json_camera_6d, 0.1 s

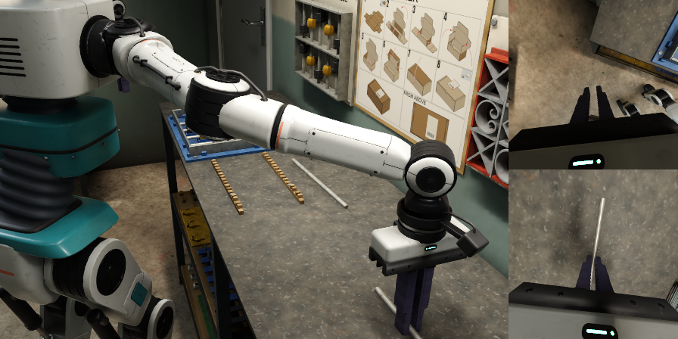R 233 231 751, 3 90 43, -96 15 -25, 9. L -441 -276 1683, 2 90 43, 70 29 -65, 17. Base. Camera 552, -2 -90 -43
{"right": {"position": [0.233, 0.231, 0.751], "rotation": [0.292, 0.408, -0.865, -0.956, 0.148, -0.253], "gripper": 0.009}, "left": {"position": [-0.441, -0.276, 1.683], "rotation": [0.713, -0.315, 0.627, 0.701, 0.295, -0.650], "gripper": 0.017}, "base": [0.000, 0.000, 0.000]}

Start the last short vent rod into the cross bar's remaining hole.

{"right": {"position": [0.233, 0.227, 0.749], "rotation": [0.292, 0.407, -0.865, -0.956, 0.148, -0.253], "gripper": 0.000}, "left": {"position": [-0.441, -0.276, 1.683], "rotation": [0.713, -0.314, 0.627, 0.701, 0.295, -0.649], "gripper": 0.017}, "base": [0.000, 0.000, 0.000]}
